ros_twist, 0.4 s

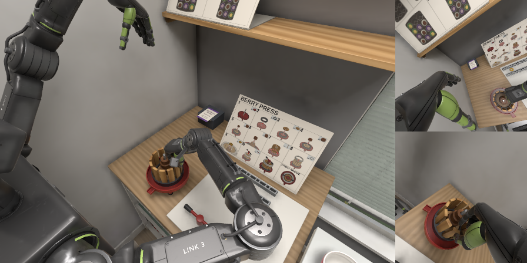R 436 -57 1029, 2 4 -100, 1 100 4, 11, tips 15 29 124, 15 65 126, 6 43 74, -10 41 66, -22 39 60. L 500 92 1439, -22 -3 -97, -97 -9 23, 96, tips 15 12 123, 21 -106 124, 4 -106 125, -13 -107 122, -28 -104 102. Base. Camera 107 -417 1651, 58 43 -69, 58 -81 -2

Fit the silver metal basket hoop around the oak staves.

right_twist: {linear: {x: 0.000, y: 0.000, z: 0.000}, angular: {x: 0.00, y: 0.00, z: 0.00}}
right_gripper: {position: 0.093}
right_thumb: {thumb_x: 0.002, thumb_y: -0.092, thumb_z: -0.003}
right_index: {index_x: 0.017, index_y: 0.088, index_z: -0.002}
right_middle: {middle_x: -0.004, middle_y: 0.140, middle_z: 0.123}
right_ring: {ring_x: 0.000, ring_y: 0.000, ring_z: 0.000}
right_little: {little_x: 0.000, little_y: 0.000, little_z: 0.000}
left_twist: {linear: {x: 0.000, y: 0.000, z: 0.000}, angular: {x: 0.00, y: 0.00, z: 0.00}}
left_gripper: {position: 0.096}
left_thumb: {thumb_x: 0.000, thumb_y: 0.000, thumb_z: 0.000}
left_index: {index_x: 0.000, index_y: 0.000, index_z: 0.000}
left_middle: {middle_x: 0.000, middle_y: 0.000, middle_z: 0.000}
left_ring: {ring_x: 0.000, ring_y: 0.000, ring_z: 0.000}
left_little: {little_x: 0.000, little_y: 0.000, little_z: 0.000}
cmd_vel: {linear: {x: 0.000, y: 0.000}, angular: {z: 0.000}}
